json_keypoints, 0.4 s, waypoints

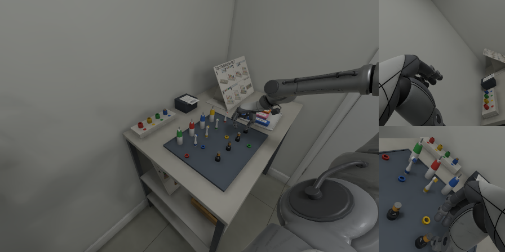R 492 -574 100, 4 3 -100, 88 47 5, 26, tips 15 30 134, 26 72 136, 7 71 136, -11 44 71. L 561 224 369, 42 -51 -75, -44 61 -66, 104, tips 9 10 133, 25 -112 135, 6 -113 135, -11 -113 131. Base. Head -32 37. Camera 128 -48 550, 67 -42 -61, -53 -85 0
{"right": {"points": [487.1, -577.9, 219.5, 471.7, -584.5, 98.5, 512.0, -563.1, 100.8], "thumb": [15.1, 29.6, 134.1], "index": [25.9, 71.6, 136.0], "middle": [6.9, 71.3, 135.9], "ring": [-10.6, 43.7, 70.9]}, "left": {"points": [511.2, 285.3, 459.7, 534.2, 262.1, 328.7, 588.4, 186.3, 410.1], "thumb": [8.8, 10.0, 133.1], "index": [24.9, -112.4, 134.9], "middle": [6.5, -112.6, 135.3], "ring": [-11.4, -113.2, 131.3]}, "base": [0.0, 0.0, 0.000], "head": [-0.560, 0.647]}

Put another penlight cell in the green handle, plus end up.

{"right": {"points": [488.8, -577.9, 175.2, 472.8, -584.8, 54.3, 513.0, -563.3, 56.4], "thumb": [15.1, 29.3, 134.1], "middle": [6.9, 71.4, 135.8], "ring": [-10.6, 43.6, 70.3]}, "left": {"points": [510.9, 285.5, 459.8, 533.9, 262.2, 328.8, 588.1, 186.5, 410.2], "thumb": [8.8, 9.9, 133.1], "index": [24.9, -112.5, 134.8]}, "head": [-0.559, 0.647]}
